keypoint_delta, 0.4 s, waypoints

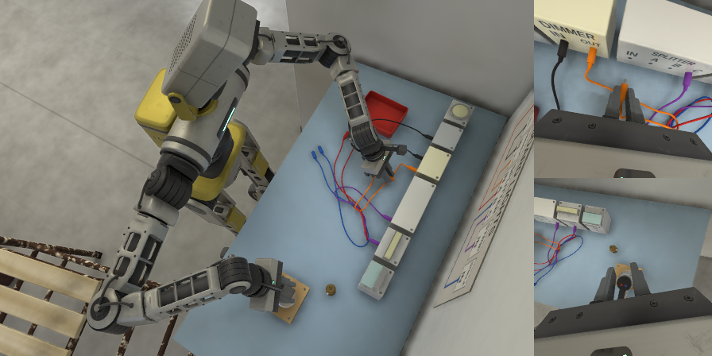R -89 1005 137, 45 89 -5, -12 0 -99, 27. L 213 1219 516, 40 88 -25, -51 0 -86, 11. Base. Camera 1274, -13 91 40, 99 14 0

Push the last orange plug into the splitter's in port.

R500500500 L506503496505499509494499490 B500500500
